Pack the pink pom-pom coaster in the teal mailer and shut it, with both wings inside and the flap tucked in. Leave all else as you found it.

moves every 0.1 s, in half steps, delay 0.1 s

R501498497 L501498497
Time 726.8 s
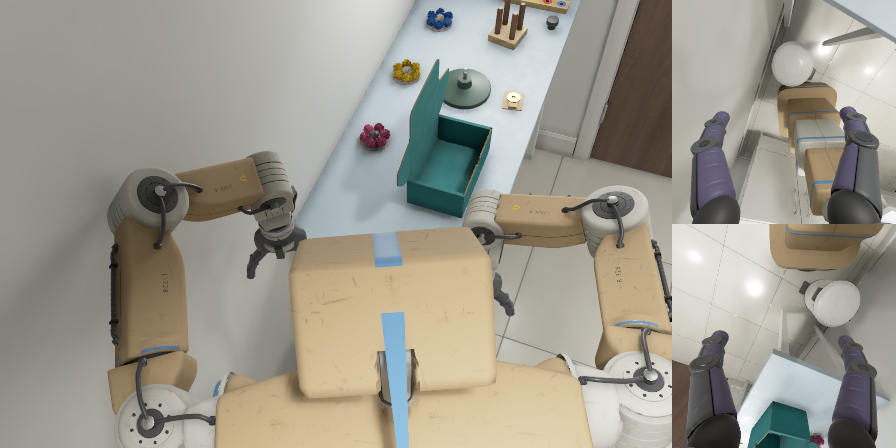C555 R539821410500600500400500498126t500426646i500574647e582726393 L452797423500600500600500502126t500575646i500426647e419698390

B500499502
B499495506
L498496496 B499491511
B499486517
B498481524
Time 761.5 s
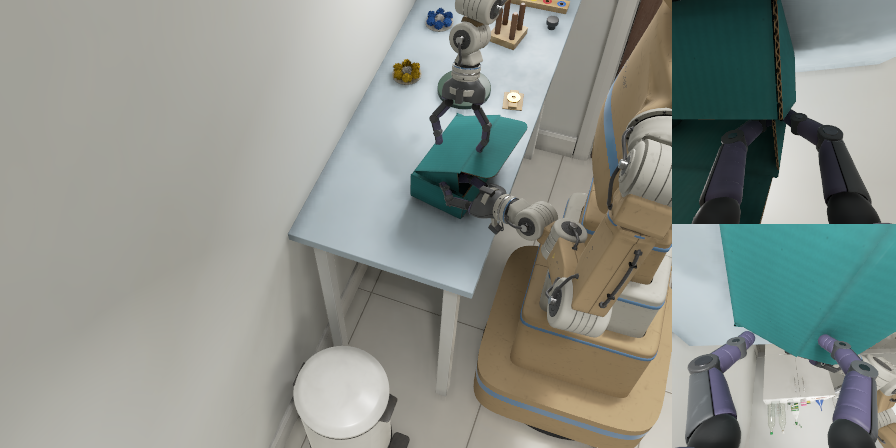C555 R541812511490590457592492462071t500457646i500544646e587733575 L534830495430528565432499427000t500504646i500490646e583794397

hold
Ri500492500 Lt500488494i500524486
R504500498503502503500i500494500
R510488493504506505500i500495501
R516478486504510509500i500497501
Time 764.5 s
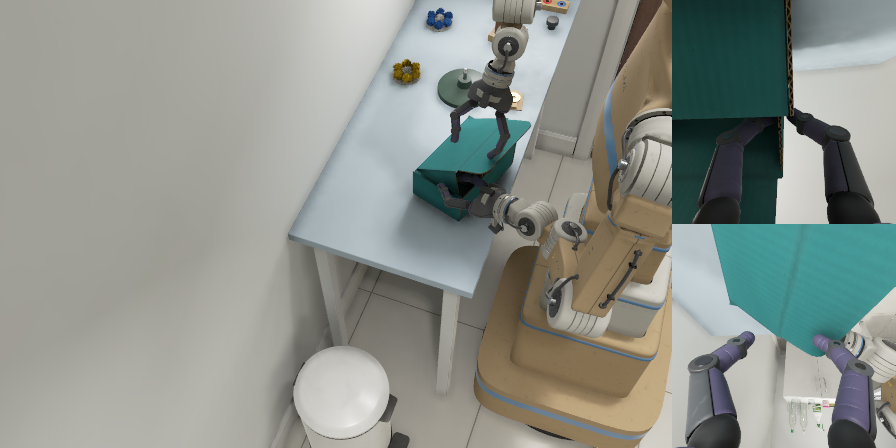C555 R548803501473590467584505445068t500457646i500542646e586729573 L534829495430528565432500427010t500513646i500486645e583794397

R497488503 Li500500501
R492478510
R485470516 L504496500
R481464520i500499500 L507496501
R478462524i500499499 L509498500
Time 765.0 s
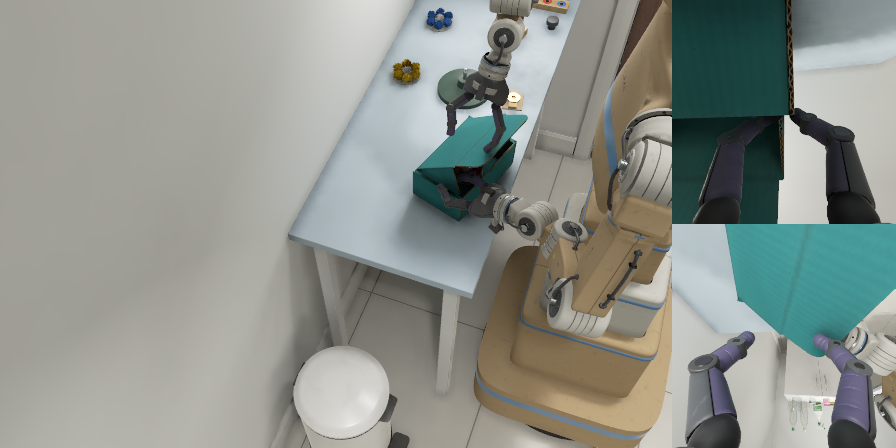C555 R545799503473590467584505446069t500457646i500543647e587726574 L534829495430528565432500427012t500515646i500486646e583794397

R478466524 L509498500
R476468524 L509498500
R481476520
R487482515e502482499
R493490508
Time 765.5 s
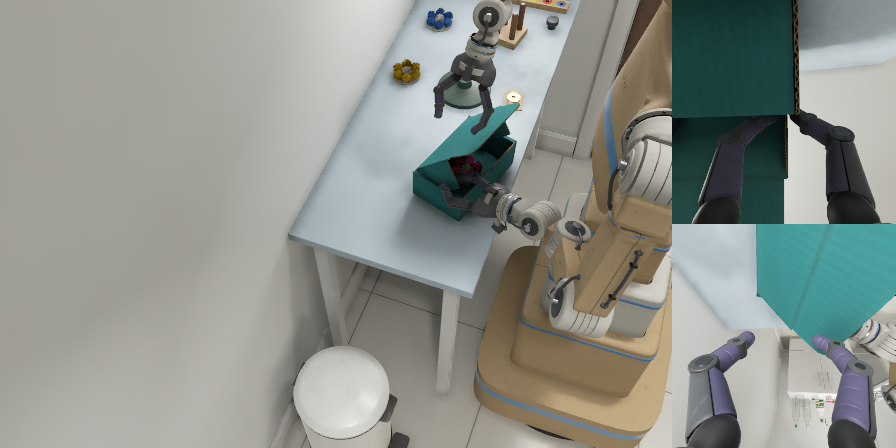C555 R539791509473590467584505445068t500457646i500542646e588721576 L536829495430528565432500427012t500515646i500486646e584794397

R499494503
hold
hold
R506496504497502499500t500501500i500499500
R520490524487512495500t500512500i500488500 L504496498503502501500
R536484545474524488500 L507498497503504503500
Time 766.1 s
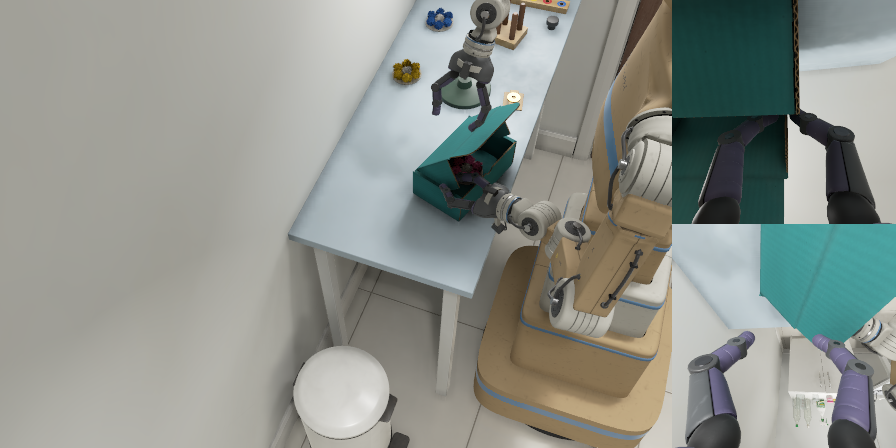C555 R538790510473590466583504445068t500457646i500542646e588720577 L536829495430528565432500427012t500515646i500486646e584794397

R556482564460536481500t500512500i500488500 L509498496504504505500
R572484570451542479500t500503499i500497499 L506498495503504505500
R582494568445546477500t500511497i500485496 L506498495502504504500
R585504555445546477500t500505500i500495500 L506498495503504503500
R588508547444546475500t500503501 L506498493504504505500
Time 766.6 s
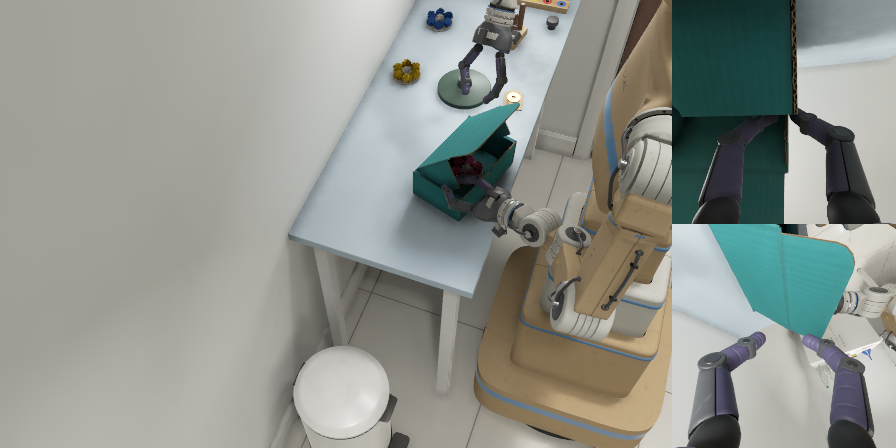C555 R553787525472578445560469426040t500472645i500528645e609731603 L537829494431524569429500429012t500515646i500486646e584793395

R588510543444546475500t500504500i500494500 L506498493
R585512540444546475500t500499500i500501501 L505498496503502501500
R578516534443548476500t500499500 L503498497
R555520514443548478500
R533526496443548478500
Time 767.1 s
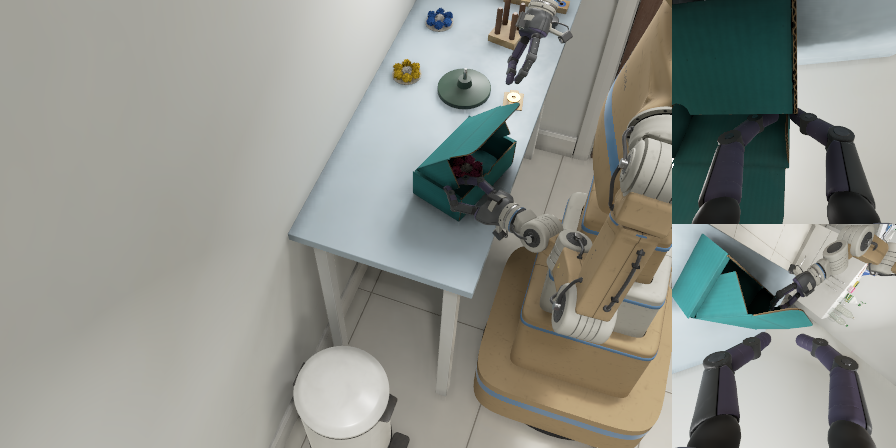C555 R574790536458553427517425436030t500476646i500523646e649742617 L538829493433521571428500431012t500515646i500486646e584793393

R513526481451544479500
R502526477458538482500e513534490
R501516482473522490500
hold
R502498495497502499500
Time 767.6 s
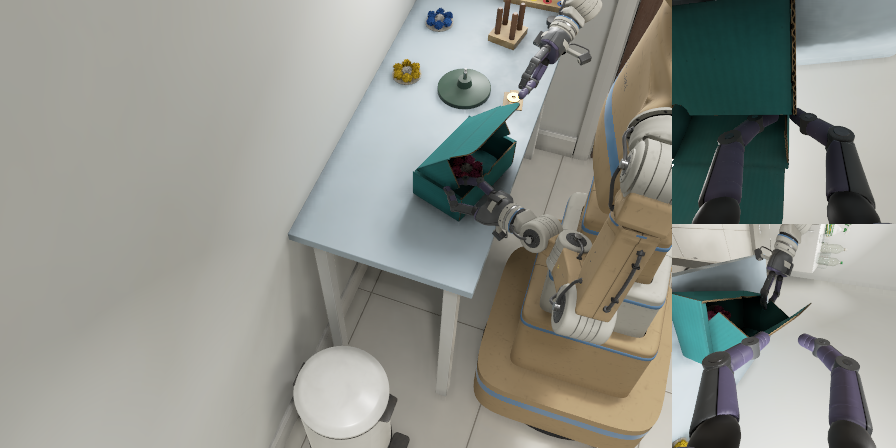C555 R578795533439533428485406470033t500475646i500524647e660748615 L538829493433521571428500431012t500515646i500486646e584793393

hold
hold
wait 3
R500498496
hold
hold
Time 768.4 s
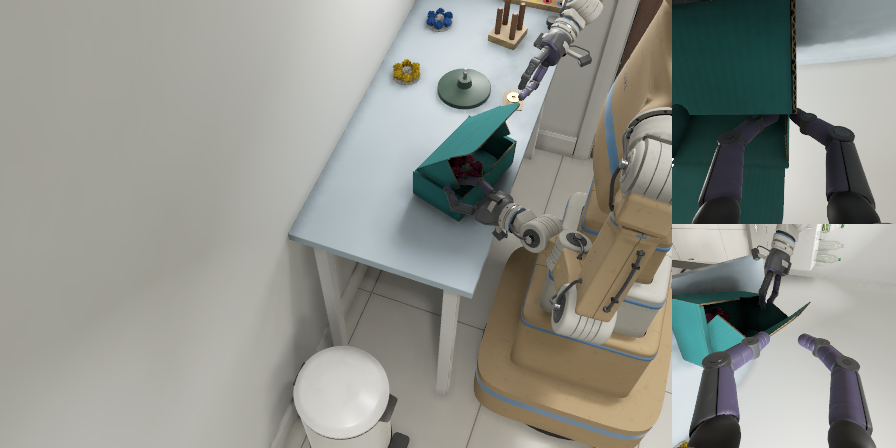C555 R577795532439532428485406471033t500475646i500524647e660749615 L538829493433521571428500431012t500515646i500486646e584793393

hold
R490500489 L499498498t500495500i500504500
R480504481500498500500 L497498497
R477508473 L494498496t500495500i500504500
R478512471 L496498495t500500499i500505500
R479510468503500501500 L498498496t500502500
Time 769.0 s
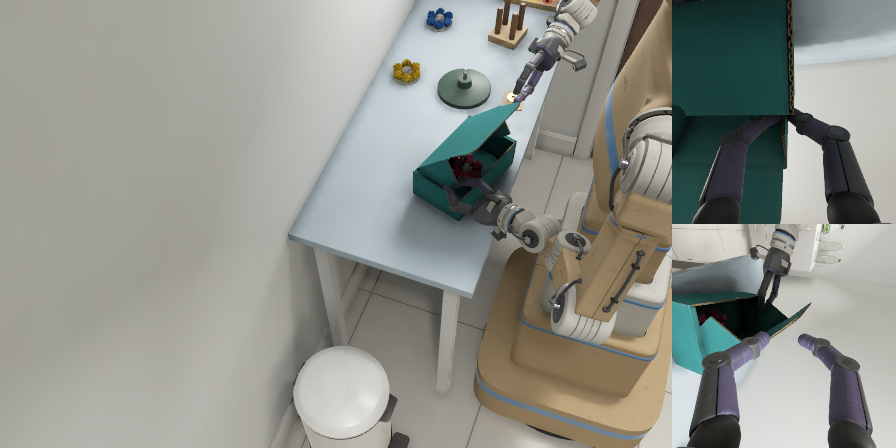C555 R574797529440532427485405471033t500475646i500524647e656752614 L537829493433521571428500431004t500510646i500489646e583793393

R479508474504500505500 Lt500502500i500502500
R484504479513500514500 Lt500493498i500507496
R491500486522502523500 Lt500484494i500518490
R498498492523502527500 Lt500477488i500529481
R502498495524500528500 Lt500478487i500531480
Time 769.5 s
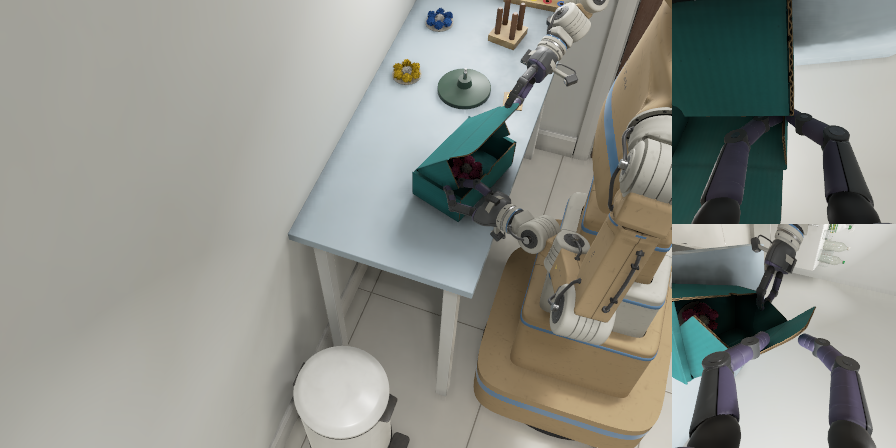C555 R569799523436532431496408461033t500475646i500524647e650759611 L537829493433521571428500431000t500508645i500493645e583793393

R505500496520500524500 Lt500478487i500532479
R505502496517500518500 Lt500479488
R505506496518498520500
R502510499521494526500
R499512503524492528500
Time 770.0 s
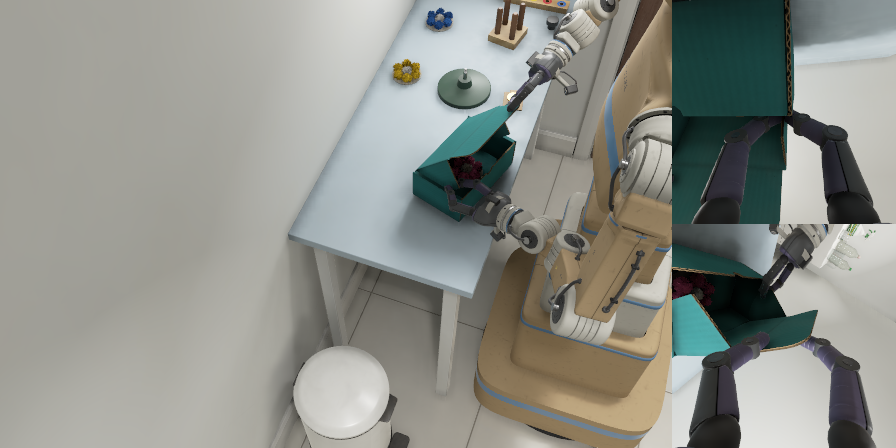C555 R569800523430531435513416447034t500475646i500525647e652762610 L537829493433521571428500431000t500507645i500494645e583793393

R494514507525488530500e495502498
R492514510523486531500e491498500
R487514515523484531500i500498500
R484516518522482534500
R482516517522482534500
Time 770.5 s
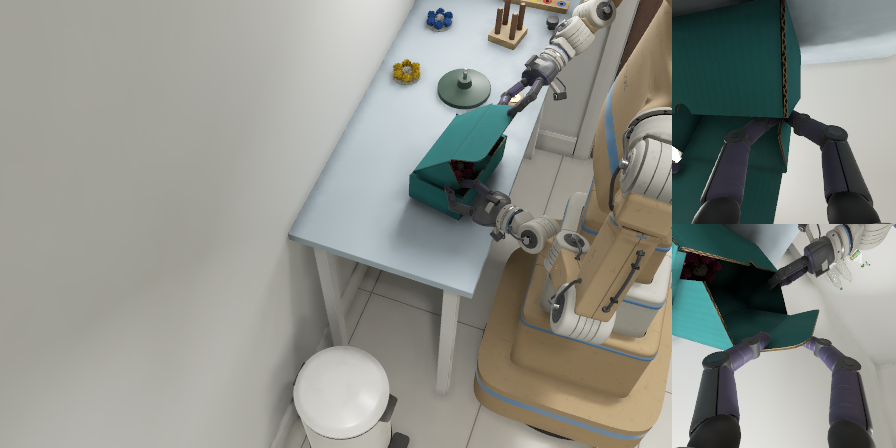C555 R567804526430524432543439434034t500475646i500526647e651762609 L537829493432521571428500431000t500507645i500493645e583793393

R483516515520484535500i500497500
R484516512520486535500
R487516510520488535500
R488514508519492535500t500499501
R493516503519496535500i500497500
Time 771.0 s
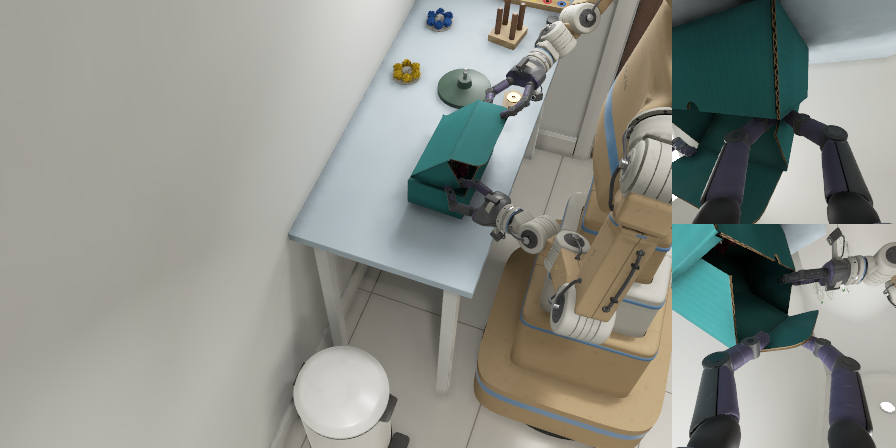C555 R563808529434515426567469433034t500475646i500525647e648765607 L537829493432521571428500431000t500506645i500493646e583793393

R496516500517500536500
R497516499517500536500
R495514498517500536500
R495512498514502531500t500501499
R496508500511502524500
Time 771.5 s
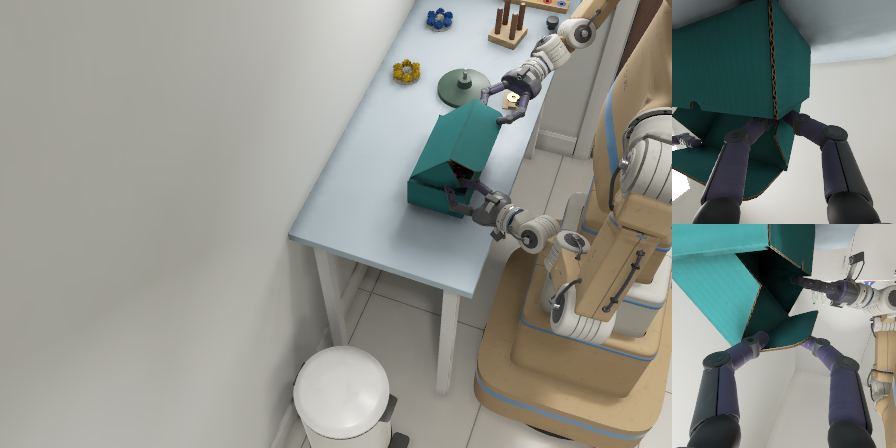C555 R562812530432505427573499432034t500474647i500525647e647770604 L537829492432521571428500431000t500506645i500493646e583793393

R497504499509502514500i500498499
hold
hold
R501498497500500500500t500502500
hold
Ri500498500
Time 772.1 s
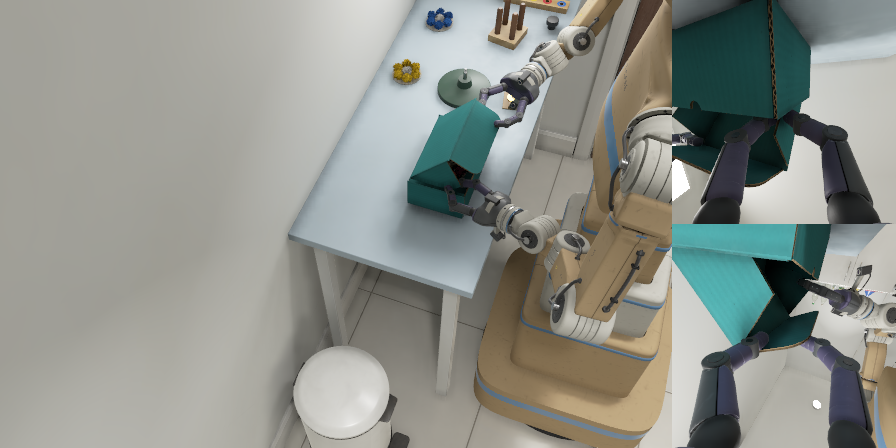C555 R561814530431501427572511432034t500474646i500524646e646772602 L537829493432521571428500431000t500506645i500493646e583793393

R501498497499500498500
R503494497495500489500t500502499
R504488498493500479500
R505482497487500468500i500499500
R505478496484500461500t500501500
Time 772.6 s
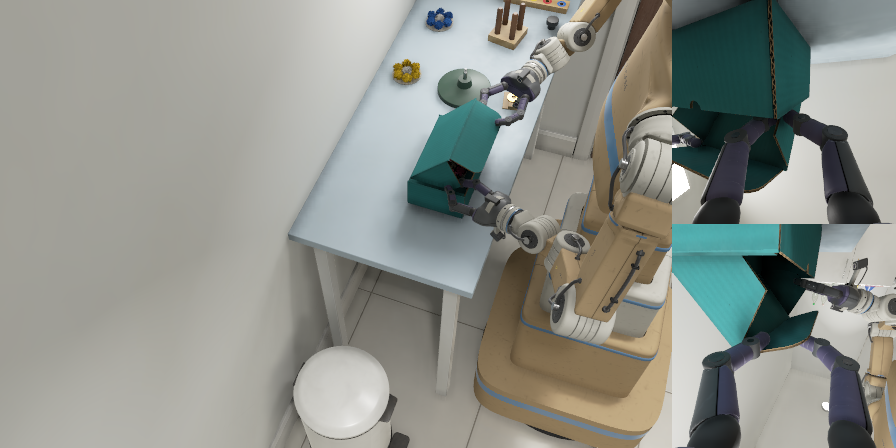C555 R561813530432505427573500432032t500475646i500524646e647771603 L537829493432521571428500431000t500506645i500493646e583793393

R505476496483500459500e497470521
R504478498484500461500e496470520 Lt500480489i500533477
R502482499483500459500i500500501e494474516
R500484500483500459500e493476514
R503486507484500461500t500499500
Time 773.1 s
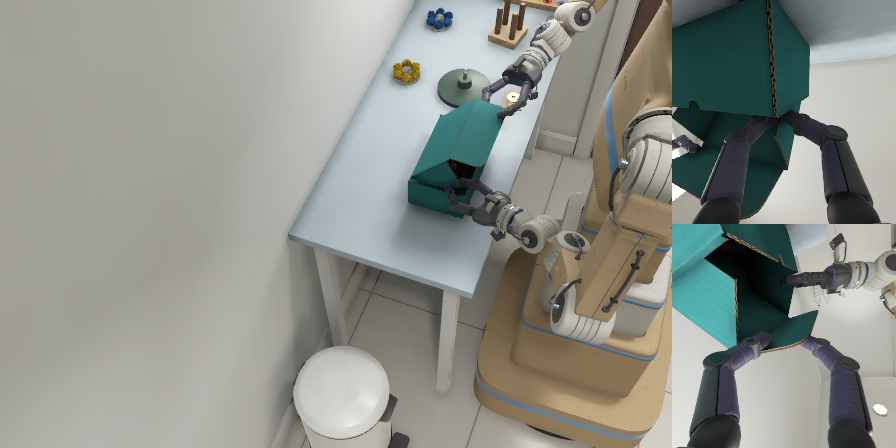C555 R562808530436519425565462435032t500476646i500525647e647764608 L537829493433521571428500431000t500506645i500493646e583793393

R508486516484500466500i500499500
R517486523487500471500
R524486528491500476500
R529486535494498483500i500500499
R531486534495498489500
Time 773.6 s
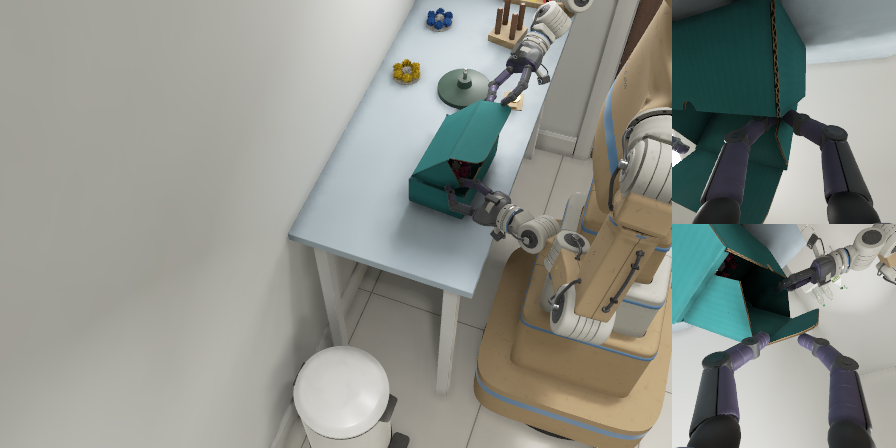C555 R567805537443527423550437440032t500475646i500524647e651755613 L537829493433521571428500431000t500506645i500493646e583793393

R521490521
hold
hold
R499498498
R500494500503498501500t500494500i500507500
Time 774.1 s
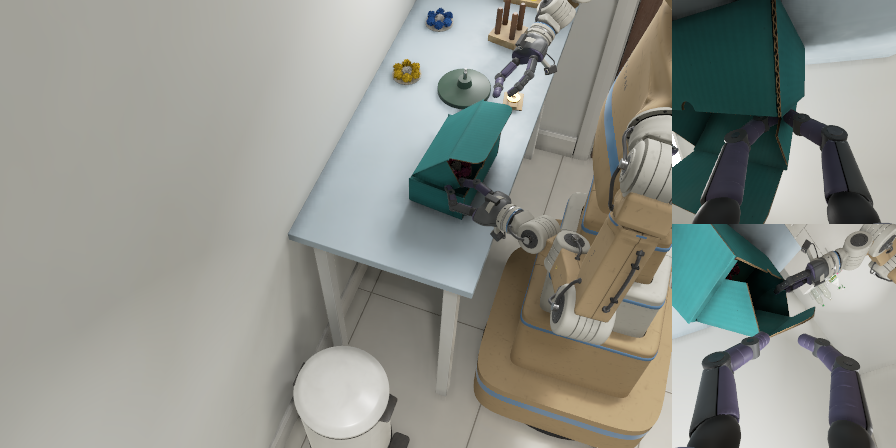C555 R569804540443527422549436442033t500475646i500524646e653753614 L537829493433521571428500431000t500506645i500493646e583793393

R495476504516492501500t500482500i500518500
R490456507532484503500
R482446499546474505500t500489500i500512500
R473446484557468504500
R457456456562466506500
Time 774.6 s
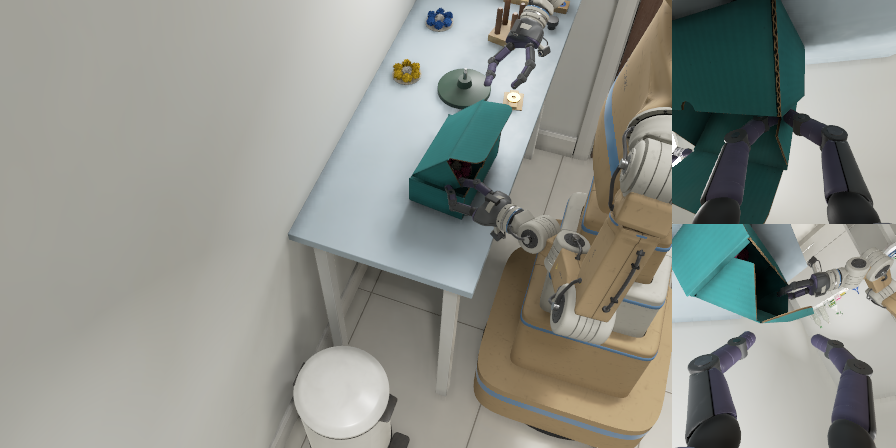C555 R566795540455549426562457434067t500458646i500541646e645743616 L537829493433521571428500431000t500506645i500493646e583793393

R446472430562466506500e343458467
R441484415562468506500e322446439
R441490411562470506500
R446500408556472507500
R454510411548476504500
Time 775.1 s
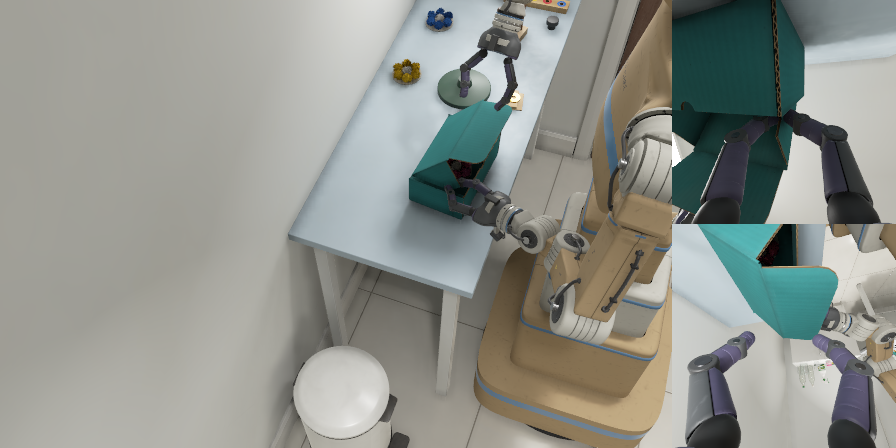C555 R552792522468579448580494441068t500458646i500542646e611733605 L537829493433521571428500431000t500506645i500493646e583793393

R464516422539482504500
R470516435530486504500
R487520462517492503500
R501526484
R509530496
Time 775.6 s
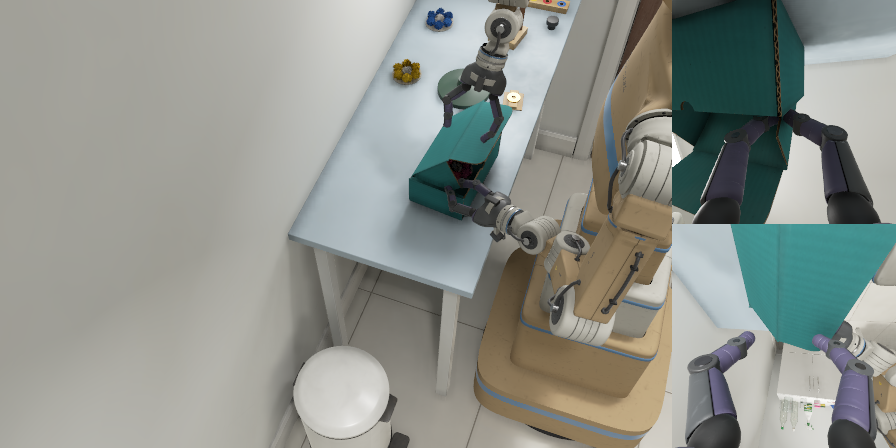C555 R544798507472590467588510453068t500458646i500542646e588725578 L537829492433521571428501431000t500506645i500493646e583793393

R510528498
R508530498 Lt500481490i500534477
R504534500
R499536503499500498500
R494534505498500496500
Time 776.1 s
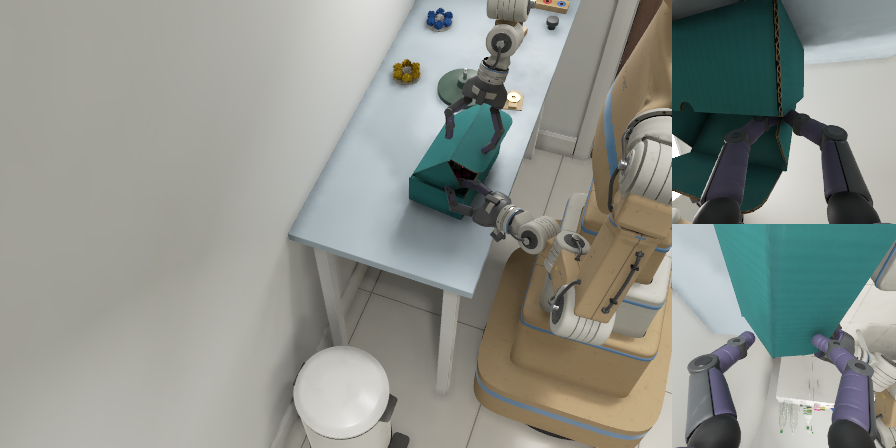C555 R545807506472590467588510453067t500458646i500541646e588731577 L537829492433521571428500431000t500506645i500493646e583793393

R490534507497500495500i500501501
R487532510497500493500
R488526508495500494500i500501501
R490516507496500495500
R495508504i500499500
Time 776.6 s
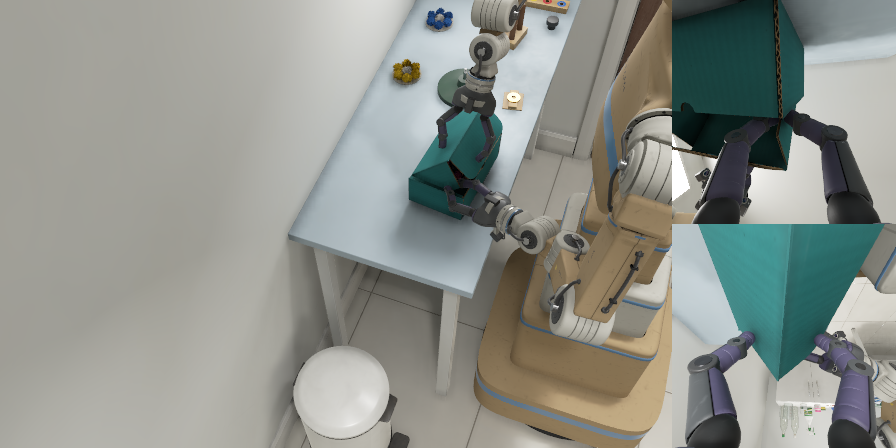C555 R542815508478590464588503453070t500457646i500544647e588737576 L537829492433521571428500431000t500506645i500493646e583793393

Rt500501500
Rt500505500i500493500
Rt500506499i500491499
R501500502t500506499i500490499
R497504503501502502500i500492500
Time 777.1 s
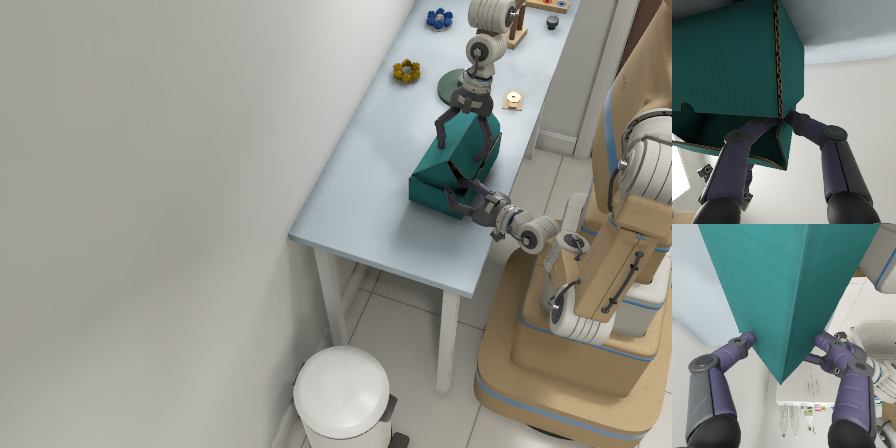C555 R542816508478590463588502453067t500459646i500543646e588737576 L537829492433521571428500431000t500506645i500493646e583793393

R490508507500502500500t500503500i500495500
R485514509497504495500t500502500i500496500
R483518510496504491500t500499501i500497500
R486516509496502491500i500498500
R492510506494502492500
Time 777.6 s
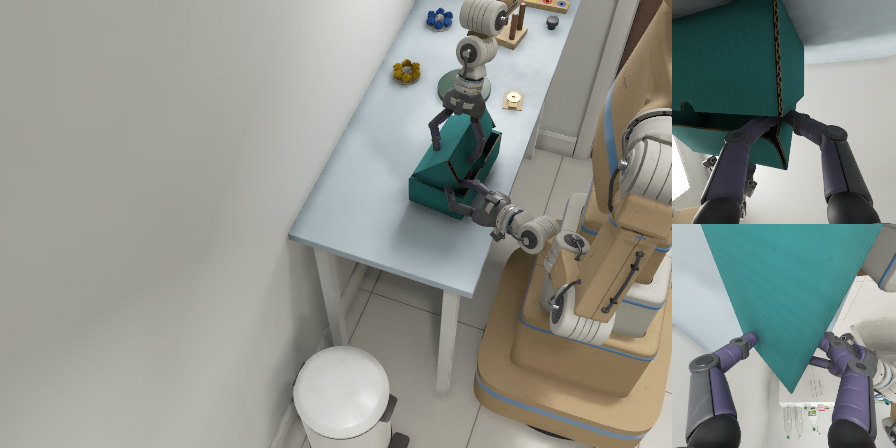C555 R538819510481591462587497451065t500461646i500543646e588739574 L537829492433521571428500431000t500507645i500493646e583793393

R495506504t500499500i500499500
hold
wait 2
Lt500490495i500519490
L504496500t500501500i500501500
L505496497t500502500i500498500
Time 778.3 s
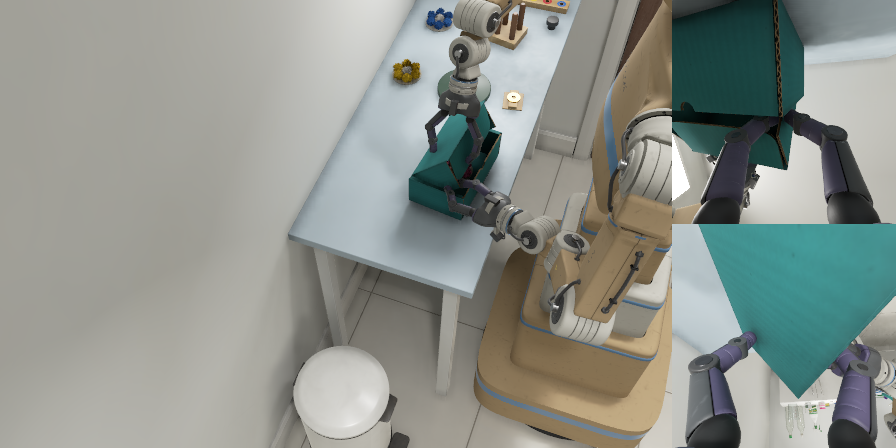C555 R537820511484590460587494451069t500459646i500545646e587740573 L537829492433521571428500431000t500507645i500493646e583793393

L505498497t500504500i500496500
L507498497t500510500i500489500
L511498495t500518500i500481499
L525496486t500514500i500485500
L539492480t500508500
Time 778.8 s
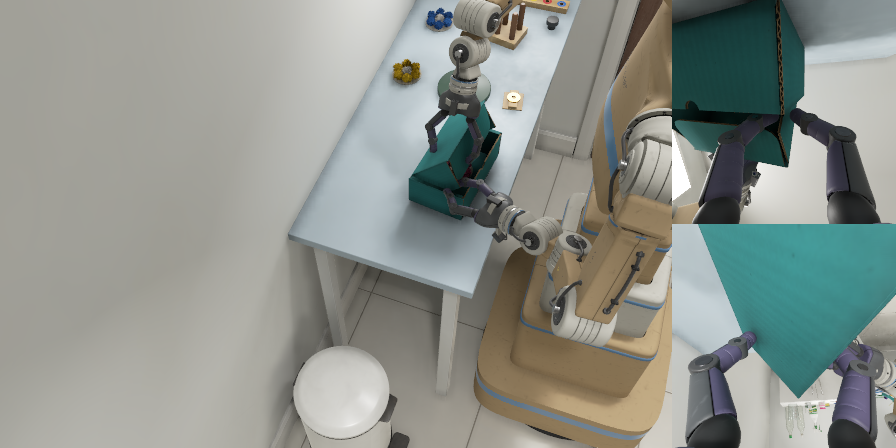C555 R537820511484590460587494451069t500459646i500545646e587740573 L539829491433521571428500431026t500522646i500480646e585793391

R505502497503500503500 L550490475
R507506497506500508500 L553484471
R511512495507500515500 L537466480496504502500
R511514495508500516500t500502500i500493500 L515446493492508502500
R511518495509500515500t500503500i500492500e503506503 L499432503485514500500e458474471
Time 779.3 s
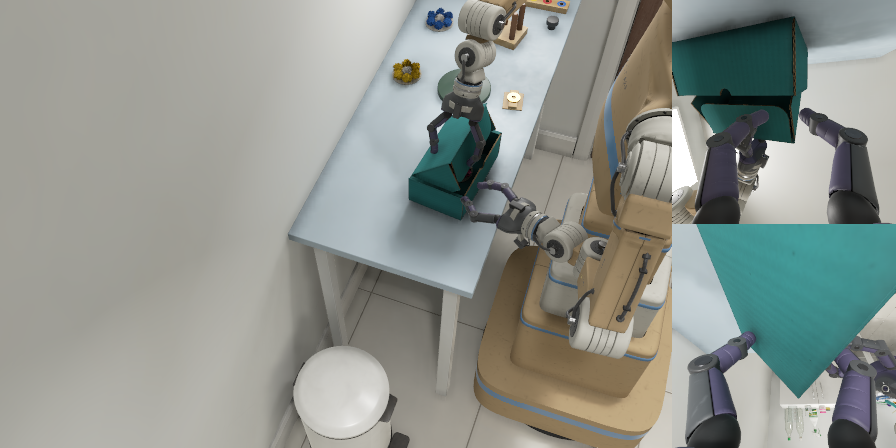C555 R538822510477590464587502451071t500458646i500545646e588741574 L549824485434523572426499433036t500526646i500474646e588790384

R511520495510502517500t500505500i500490500 L494426505479520499500e444468473
R511520495510502517500i500491500 L483430515478524499500e427462481
R511520495510500517500t500504500i500493500 L472436524475526498500
R510518498509500514500t500503500i500496500 L460452532473528499500
R508514498505500511500t500502500i500497500 L452470535473528499500
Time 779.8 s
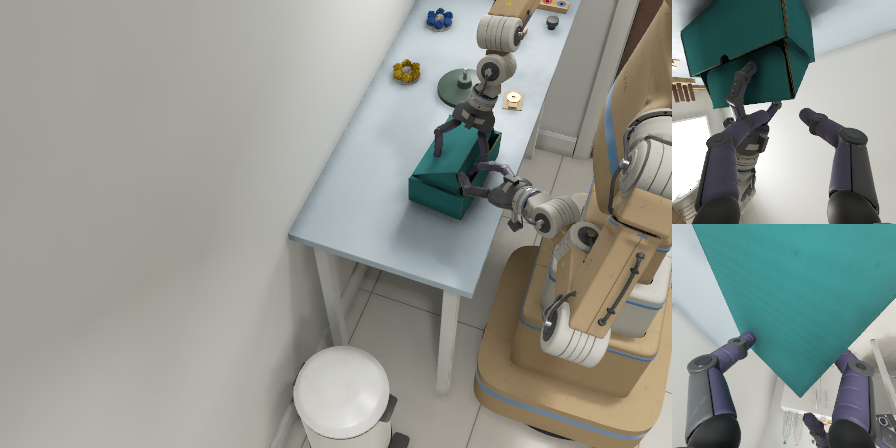C555 R540826509464589472585519451068t500459646i500543647e589743574 L546808488447536577416489447036t500526646i500474646e573783380

Ri500498500 L451494532473528499500
Rt500502501 L454514528471526498500
L465528520471526496500
Rt500503501i500494500 L477534513473524495500
Rt500506500i500491500 L491534504480518496500
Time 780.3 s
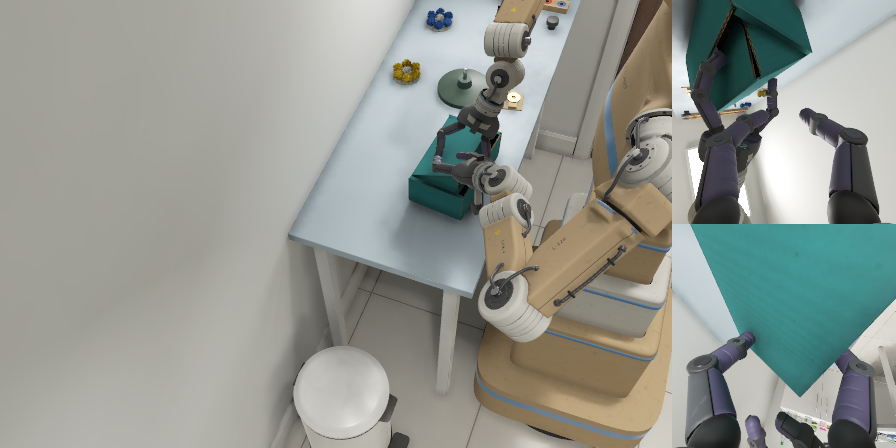C555 R540827509459587474584526452070t500458646i500545647e589745574 L534808496465555576406479472036t500526646i500474646e549765385

Rt500507500i500489500 L498528501488510497500
L504520500493506499500
Rt500506500i500492499 L503510501
Rt500504500i500495499 L503504501
Rt500503500i500497499
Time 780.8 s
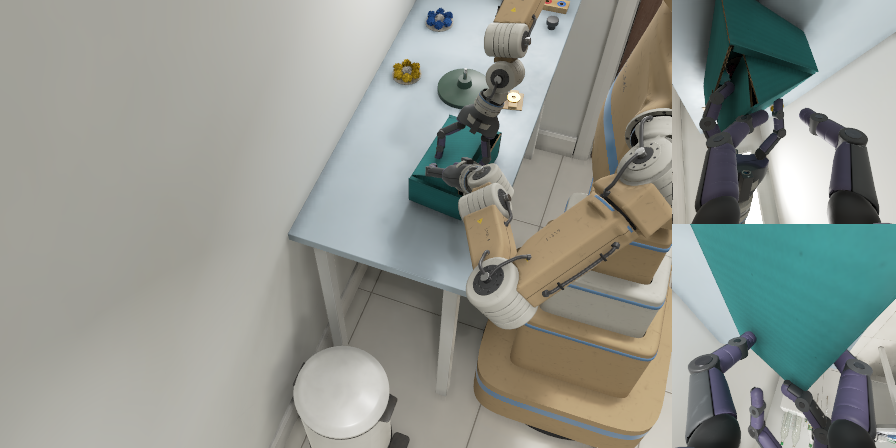C555 R540827509459587474584526452066t500459646i500542647e589745574 L533816497473563573404479483036t500526646i500474646e545763389

Rt500502500i500498500 Li500500501
Rt500501500i500498500
Ri500498500
hold
Ri500495500 L502498504
